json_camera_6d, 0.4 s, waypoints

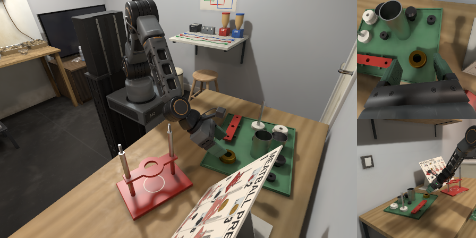R 139 81 675, 78 58 23, -20 58 -79, 73. Base. Camera 545, -4 -81 -58
{"arm": {"position": [0.139, 0.081, 0.675], "rotation": [0.596, -0.571, -0.564, -0.197, 0.577, -0.793], "gripper": 0.073}, "base": [0.000, 0.000, 0.000]}

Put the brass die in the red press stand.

{"arm": {"position": [0.173, 0.112, 0.691], "rotation": [0.603, -0.568, -0.560, -0.202, 0.570, -0.796], "gripper": 0.074}, "base": [0.000, 0.000, 0.000]}
